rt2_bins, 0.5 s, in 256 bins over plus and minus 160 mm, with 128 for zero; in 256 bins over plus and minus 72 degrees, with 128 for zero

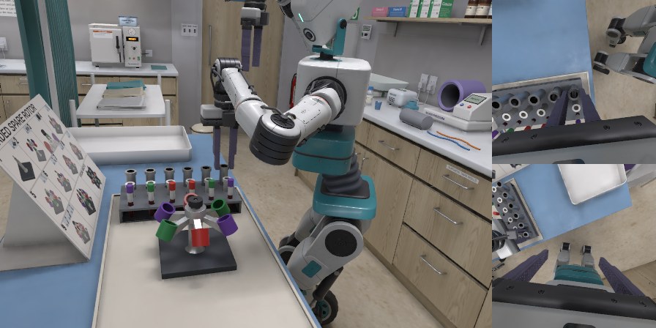R 299 58 351, 0 0 -100, 0 -100 0, 128. L 296 314 105, 0 0 -100, -87 -50 0, 29. Base. Camera 13 1221 486, 22 -90 -37, -96 -26 6

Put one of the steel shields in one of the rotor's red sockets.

0 128 128 128 128 128 128 0 129 129 177 128 128 128 254 128 128 128
